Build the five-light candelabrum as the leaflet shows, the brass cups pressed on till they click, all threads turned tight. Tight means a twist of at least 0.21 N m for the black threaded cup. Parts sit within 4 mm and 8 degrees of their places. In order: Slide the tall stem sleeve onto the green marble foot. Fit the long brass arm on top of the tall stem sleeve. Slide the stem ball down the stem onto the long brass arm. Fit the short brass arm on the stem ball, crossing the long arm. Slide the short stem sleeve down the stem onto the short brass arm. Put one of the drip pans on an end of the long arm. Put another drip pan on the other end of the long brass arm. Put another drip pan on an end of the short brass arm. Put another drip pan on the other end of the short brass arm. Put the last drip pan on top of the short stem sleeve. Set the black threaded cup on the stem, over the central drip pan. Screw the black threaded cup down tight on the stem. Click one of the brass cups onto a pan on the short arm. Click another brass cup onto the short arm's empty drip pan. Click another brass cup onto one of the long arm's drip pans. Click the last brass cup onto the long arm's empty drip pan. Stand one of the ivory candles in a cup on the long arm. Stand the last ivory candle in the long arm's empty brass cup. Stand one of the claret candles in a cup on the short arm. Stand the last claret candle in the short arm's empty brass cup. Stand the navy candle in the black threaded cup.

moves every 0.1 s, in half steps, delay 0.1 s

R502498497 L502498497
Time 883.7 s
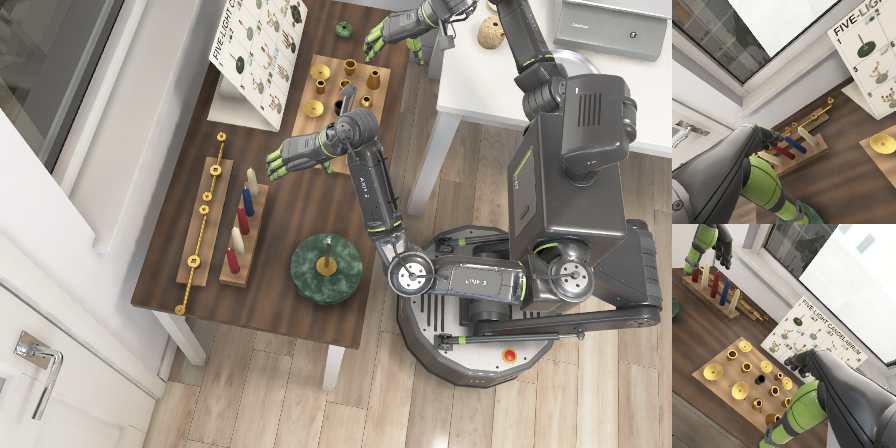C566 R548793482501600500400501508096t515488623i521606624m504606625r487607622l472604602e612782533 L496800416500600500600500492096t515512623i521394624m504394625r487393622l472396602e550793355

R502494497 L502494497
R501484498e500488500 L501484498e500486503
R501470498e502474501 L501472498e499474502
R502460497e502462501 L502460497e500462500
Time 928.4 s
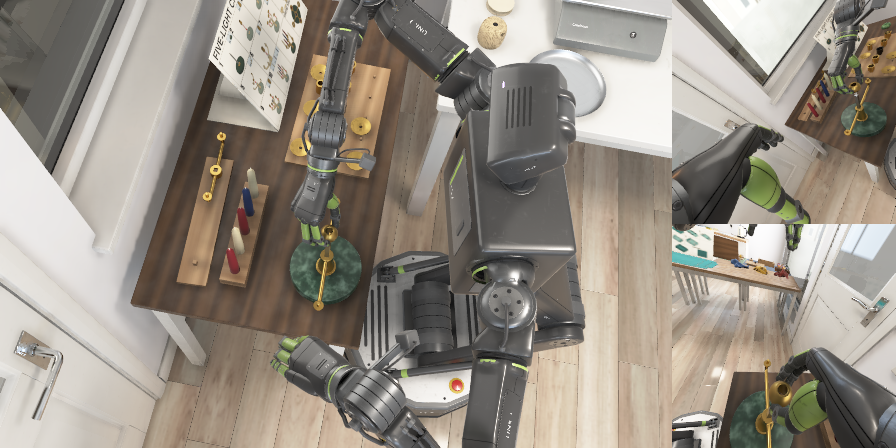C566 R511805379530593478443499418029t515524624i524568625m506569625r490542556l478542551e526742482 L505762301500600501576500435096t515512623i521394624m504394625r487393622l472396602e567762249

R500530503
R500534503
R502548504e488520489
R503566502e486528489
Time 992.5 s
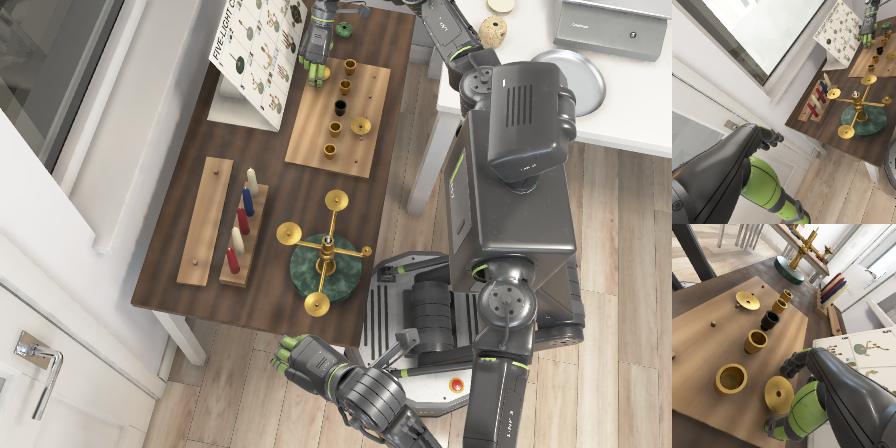C566 R507856521500600500475500403067t514506624i524588626m507588625r490540566l479539559e563771511 L505762302500600500576500435096t515512623i521394624m504394625r487393622l472396602e567762249

hold
Rt501507500i500495500m500494500
Rt501513500i500489500m500488500
Rt500513500i500489500m500488500
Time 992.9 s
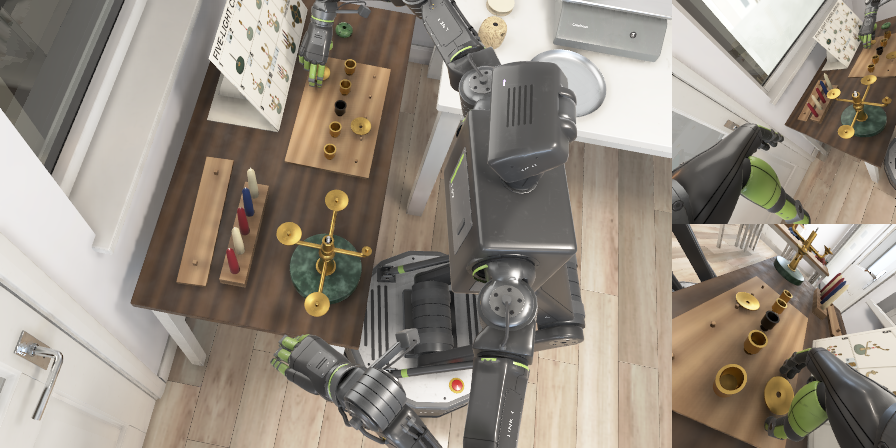C566 R507856521500600500475500403055t515512624i524583626m506582625r490540566l479539559e563771511 L505762302500600500576500435096t515512623i521394624m504394625r487393622l472396602e567762249

Rt500509500i500489500m500493500
R502500501t500497500i500498500m500501500
Rt500506499i500498499m500496499r500500499
Rt501515498i499494499m500493498r500500497l500500497
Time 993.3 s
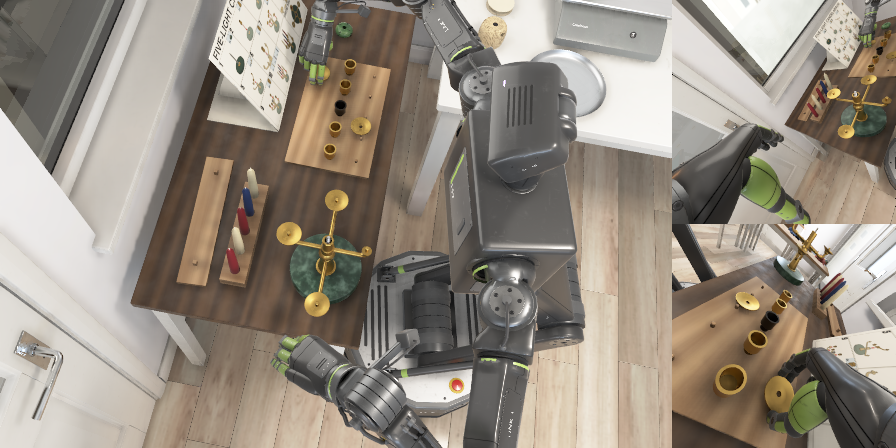C566 R507856521500600500474500403049t515514624i524578626m506579626r490540566l479539559e563771511 L505762302500600500576500435096t515512623i521394624m504394625r487393622l472396602e567762249

Rt502521496i499491498m500490497
R501494498i499491499r500500497
R502474497t501520496i499489498m500488497r500500497l501501498
R503450490i499490499r500500497l501501498
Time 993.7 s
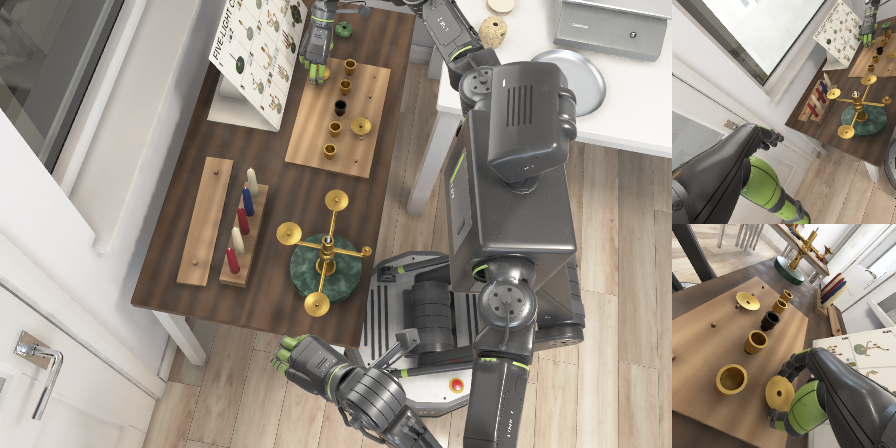C566 R507854521500600500475500403045t516517624i524577625m506578625r490540562l479540556e565770511 L505762302500600500576500435096t515512623i521394624m504394625r487393622l472396602e567762249

R509436464500494500500r500500497l500501498
R513436435500488500500
R516446415500486500500r500501497l500500498
R516458405500486500500
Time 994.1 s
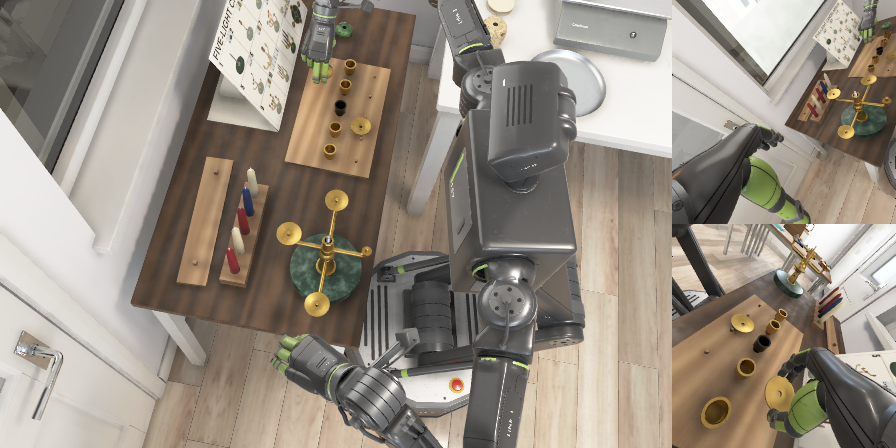C566 R509842508500600501481501402045t515517624i524577625m507577625r490540559l479541554e576764514 L505762302500600500576500435096t515512623i521394624m504394625r487393622l472396602e567762249

R518466401500486500500l500501498
R519468400498488499500r499501498l500501498
R519466400498488499500
R518466401499486502500
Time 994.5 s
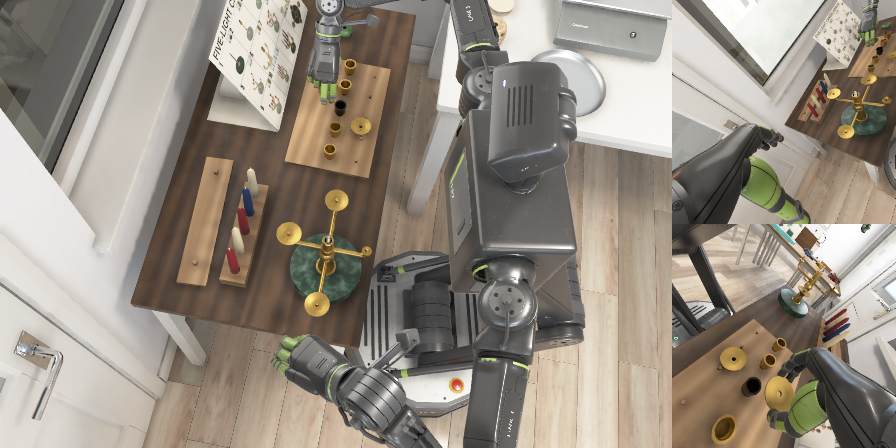C566 R513835487500600501491501400045t515517624i524577625m507577625r490541557l478542551e582763515 L505762302500600500576500435096t515512623i521394624m504394625r487393622l472396602e567762249

R517466403499486502500r500502499
R518468401498486499500
R518468401498486499500
R518468401498486499500
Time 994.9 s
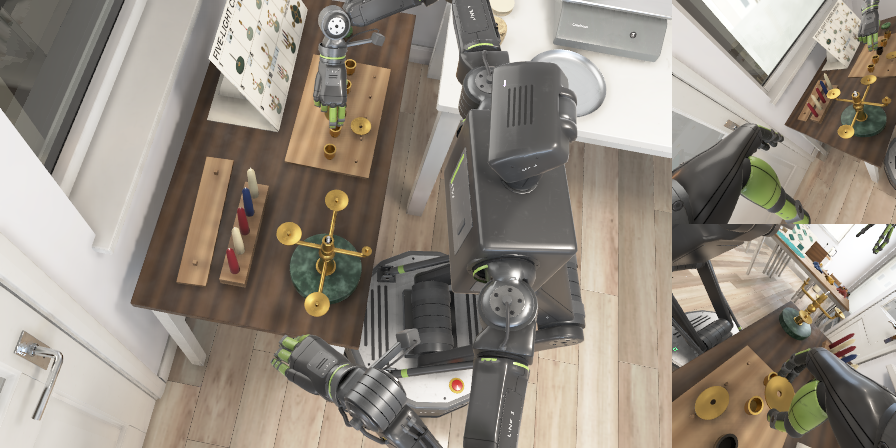C566 R517829468500600501501501400045t515517624i524577625m507577625r490543556l478542551e582762515 L505762302500600500576500435096t515512623i521394624m504394625r487393622l472396602e567762249

R516466400500488500500
R518466401500488500500e458494496
R517468403498486499500e449490492 Le504494498
R517468403497486500500e439490488 Le501498498
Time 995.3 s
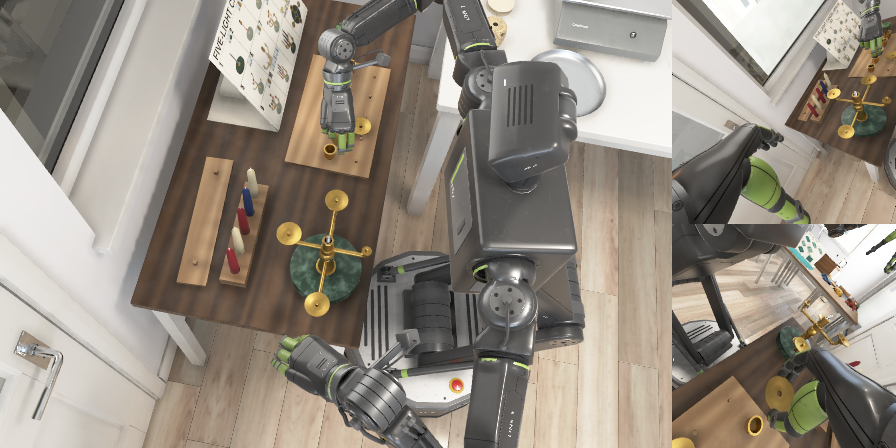C566 R521821443500600501512501401045t515517624i524577625m507577625r490543556l478542551e571761513 L505762302500600500576500435096t515512623i521394624m504394625r487393622l472396602e567761249

R518468404499486502500e433490483
R520466403500486500500e423488476 Le496504499
R517468403498488499500e418486470
R518470401498488499500e414482462
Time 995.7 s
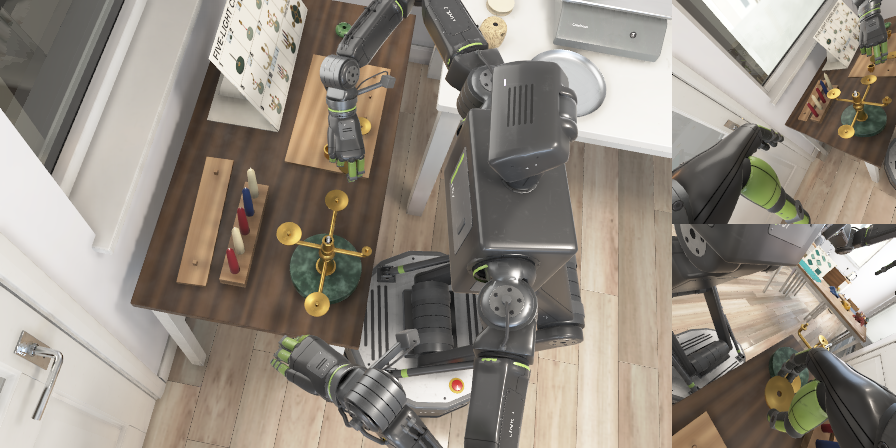C566 R524814422500600501522501402045t515517624i524577625m507577625r490543556l478542551e554759508 L505762302500600500576500435096t515512623i521394624m504394625r487393622l472396602e567762249

R518470401499488502500e409480448
R520472403500486500500e407476437
R518472401498486499500
R518472401497488500500
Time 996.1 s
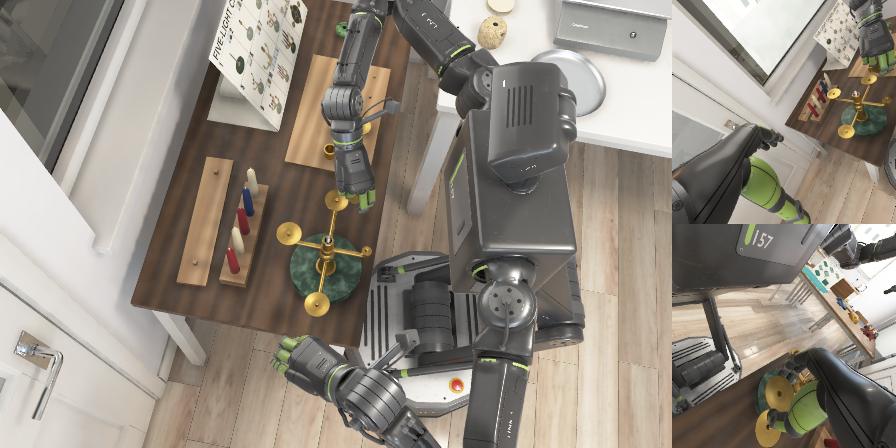C566 R528809403500600501531501405045t515517624i524577625m507577625r490543556l478542551e539755499 L505762302500600500576500435096t515512623i521394624m504394625r487393622l472396602e567762249

R520472403499488502500
R520472405499486502500e432474410
R518476419498488499500e449472418
R512480437498492499500e464482434
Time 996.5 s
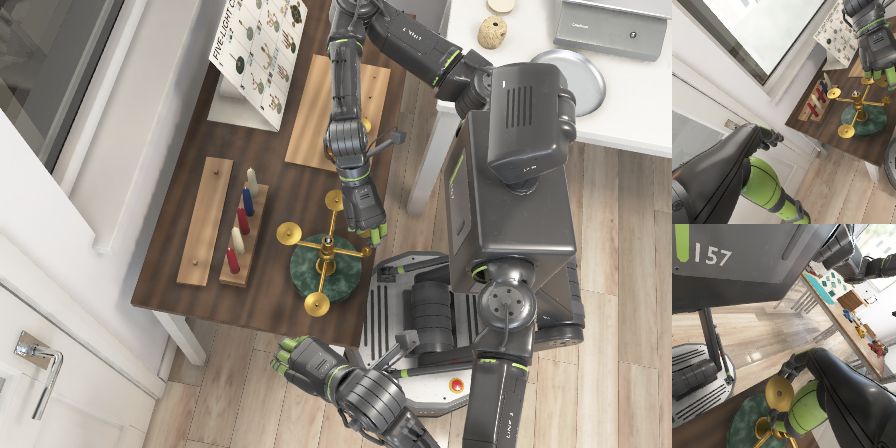C566 R531803381500600501540501409045t515517624i524577625m507577625r490543556l478542551e522749479 L505762301500600501576500435096t515512623i521394624m504394625r487393622l472396602e567762249

R508490466
R505496494499498502500
R502498504
hold
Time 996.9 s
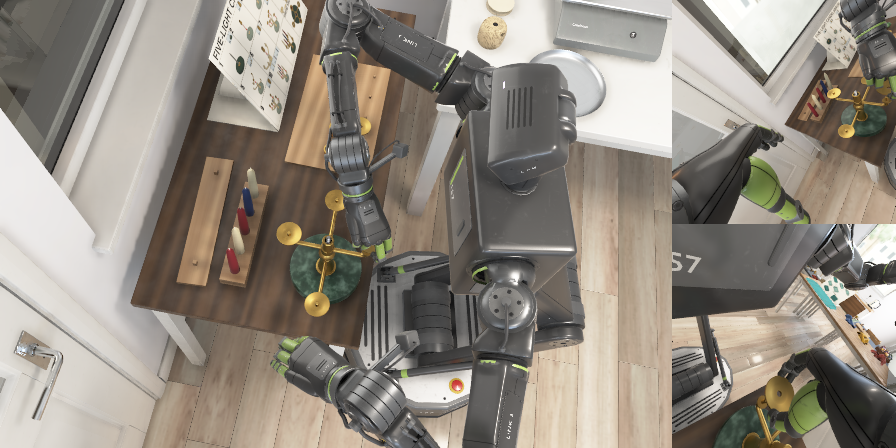C566 R533801375500600501543501410045t515517624i524577625m507577625r490543556l478542551e517747470 L505762302500600501576500435096t515512623i521394624m504394625r487393622l472396602e567762249

hold
hold
hold
hold
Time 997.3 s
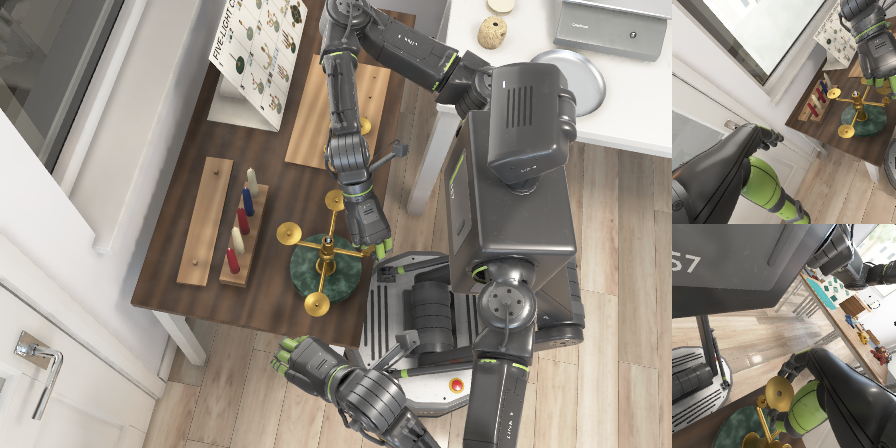C566 R532801374500600501543501410045t515517624i524577625m507577625r490543556l478542551e517747470 L505762301500600501576500435096t515512623i521394624m504394625r487393622l472396602e567762249

hold
R501514506498500499500
R498528506
R499532504498500499500
R500530503t502520496m499489498
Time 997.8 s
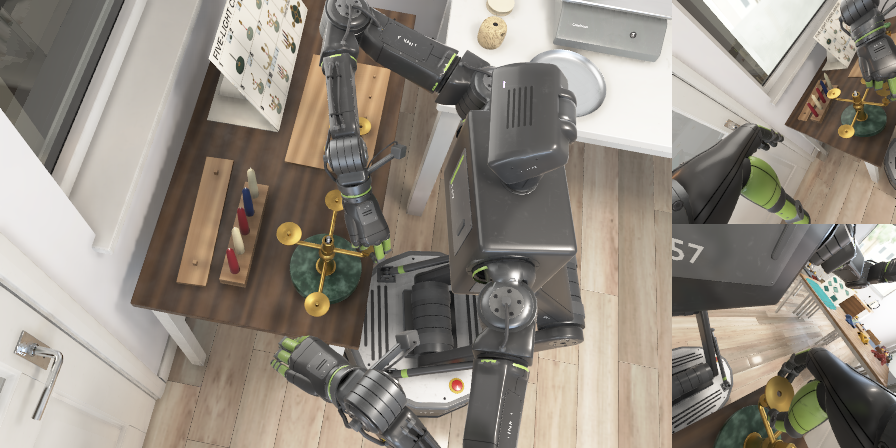C566 R532805375501600500543500410045t515517624i524577625m507577625r490543556l478542551e517749471 L505762301500600501576500435096t515512623i521394624m504394625r487393622l472396602e567762249

R502524504
R500514503
R502510501
R503512502
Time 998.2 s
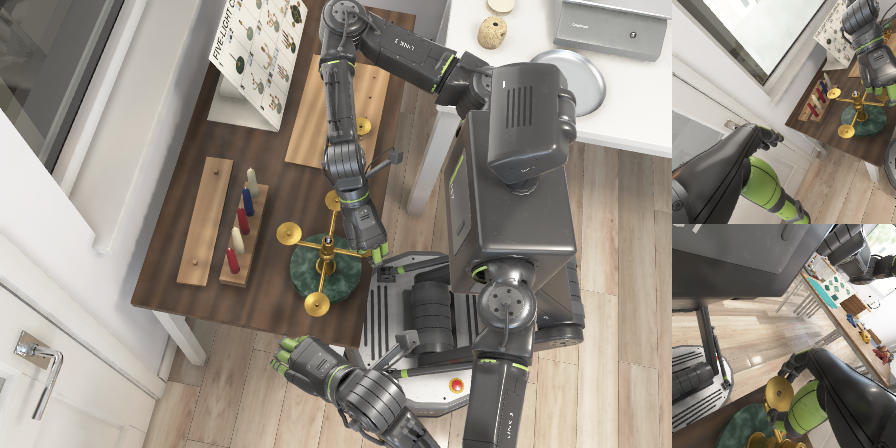C566 R532810375501600500543499410045t516517624i524577625m506577625r490543556l478542551e516753471 L505762301500600501576500435096t515512623i521394624m504394625r487393622l472396602e567762249

R502516504e500502497
R502516504
R502512504
R502508504
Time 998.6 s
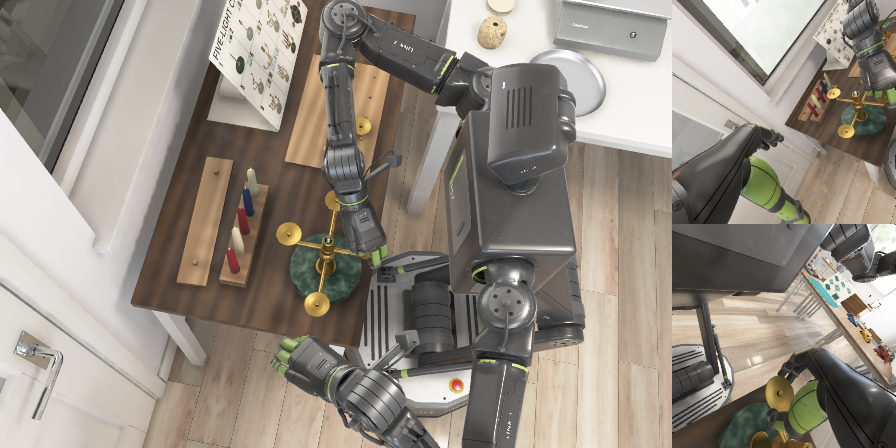C566 R532814375501600500543499410045t516517624i524577625m506577625r490543556l478542551e516754471 L505762301500600501576500435096t515512623i521394624m504394625r487393622l472396602e566762249

R500504503
R502500501
hold
hold
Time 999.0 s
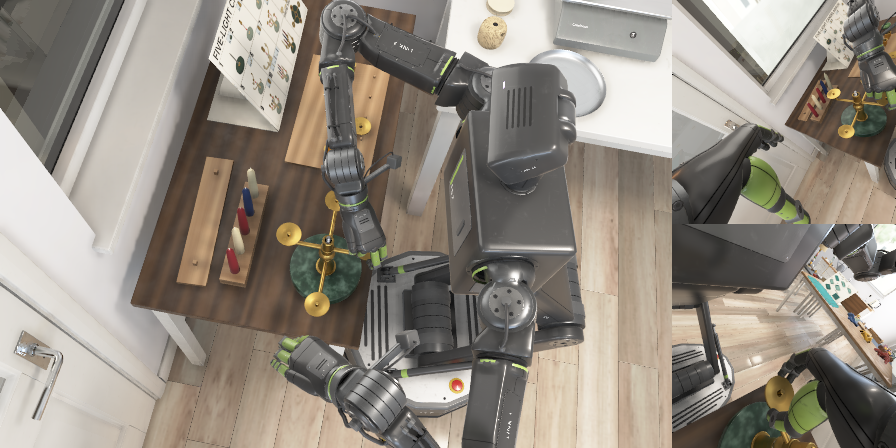C566 R532815376501600500543499410045t516517624i524577625m506577625r490543556l478542551e516754471 L505762301500600501576500435096t515512623i521394624m504394625r487393622l472396602e566762249

hold
Rt500520496i498490498m501489497
R504500505
hold
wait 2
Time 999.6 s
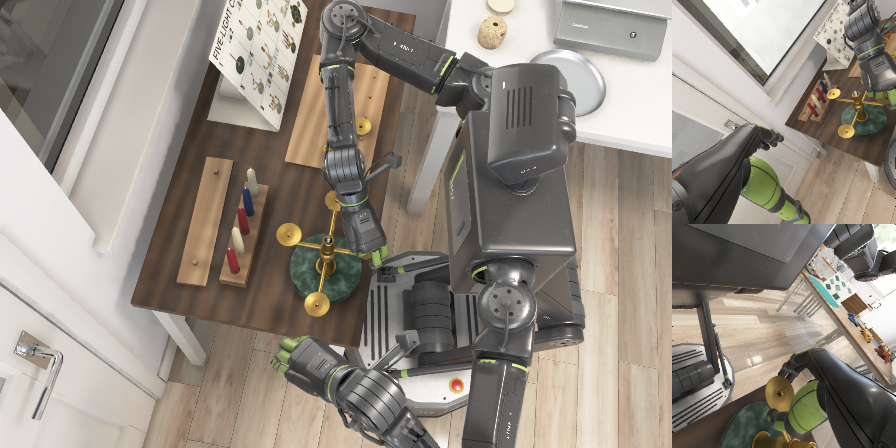C566 R532815376501600500543499410045t516517624i523577625m507577625r490543556l478542551e516754471 L505762301500600501576500435096t515512623i521394624m504394625r487393622l472396602e566762249

R500498503t500510499i499495500m500495499
R500496503t501500500i500500501m500499500
Rt500498500i500502500m500502500
R500492503t500496500i500504500m500504500
R502470507t499490500i500510499m500510500r500499502l500499501
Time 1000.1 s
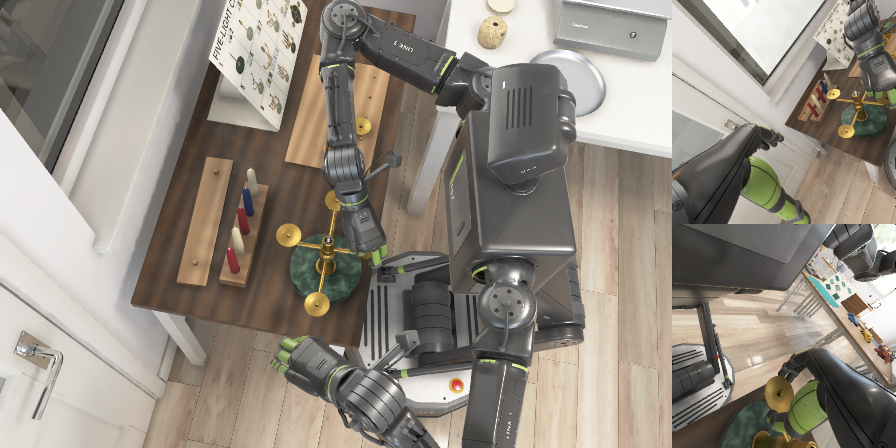C566 R532815376501600500543499410050t516514624i524579626m507579625r490543556l478542551e517754471 L505762301500600501576500435096t515512623i521394624m504394625r487393622l472396602e566762249

R503450520500496500500i500509500m500509500r500497503l501497503
R505456558500486500500t500494500i500505500r500498506l500498505
R506472594500476500500t500499500m500501500r500499504l500499503e547504574
R505480611500470500500l500500502
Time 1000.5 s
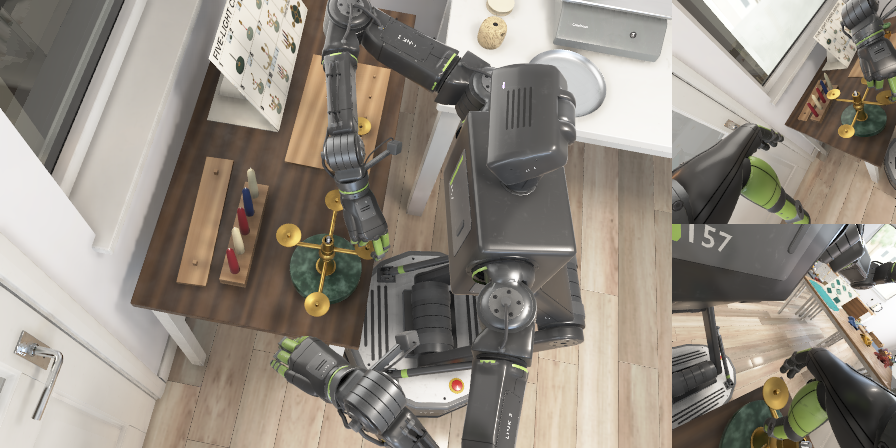C566 R532807384500600500549499413068t515505624i524588626m507588625r490540560l478539555e523753482 L505762301500600501576500435096t515512623i521394624m504394625r487393622l472396602e567762249

R506486614501468498500r500500502l501500502
R505504611501470498500
R503520607503470500500r500500502e562520561
R505536605503468500500r500500502l500500502e561518552
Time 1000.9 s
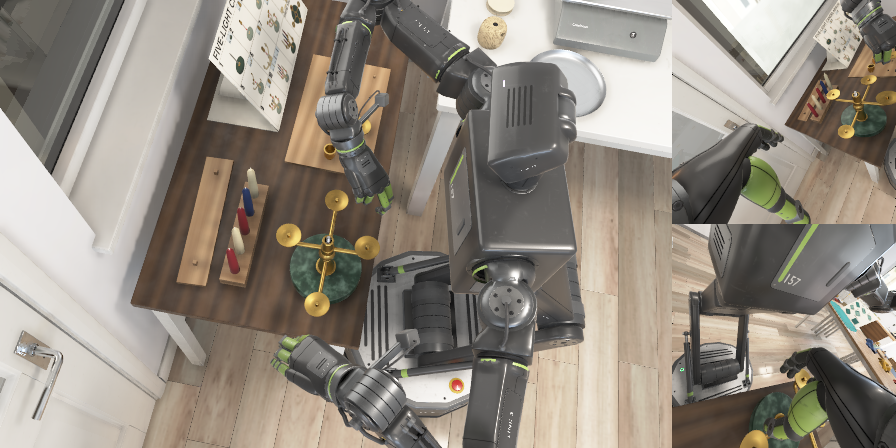C566 R533806408501600499567499426067t515506624i524588626m507588626r490540563l479539557e537757497 L505762302500600501576500435096t515512623i521394624m504394625r487393622l472396602e567762249

R504548602503470500500r500500502e556522542
R504554600503470500500r500500502l500500502e554520538
R504554600502470501500
R504554600502470501500r500500501
